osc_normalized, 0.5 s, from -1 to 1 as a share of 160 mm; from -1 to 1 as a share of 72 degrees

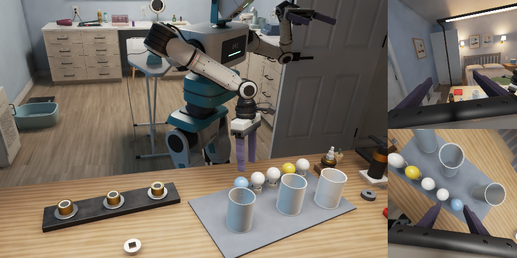R 434 -364 137, 18 -9 -98, 1 -100 9, 70. L 424 203 536, 84 -53 -7, -53 -85 3, 128. Base. Camera 800 -1173 735, -52 71 -48, 80 60 2

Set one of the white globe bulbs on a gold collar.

[0.187, 0.205, -0.104, 0.046, 0.137, 0.183, -0.09, 0.000, 0.000, 0.000, 0.000, 0.000, 0.000, -1.00, 0.000, 0.000, 0.000]
